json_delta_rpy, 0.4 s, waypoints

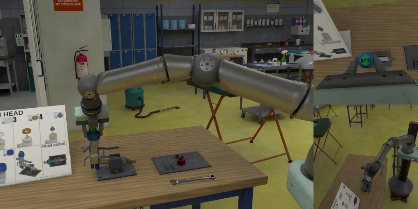R 780 -223 1024, 16 -47 -87, -95 -32 0, 45. Base. Camera 490 720 1383, 5 -96 -26, -100 -5 -2

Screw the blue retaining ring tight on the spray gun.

{"arm": {"position": {"x": 0.3, "y": 0.1, "z": -1.0}, "rotation": {"roll": 0.0, "pitch": 0.0, "yaw": -9.3}, "grip": 0.31}, "base": {"forward": 0.1, "left": 0.0, "turn_left": 0.0}}
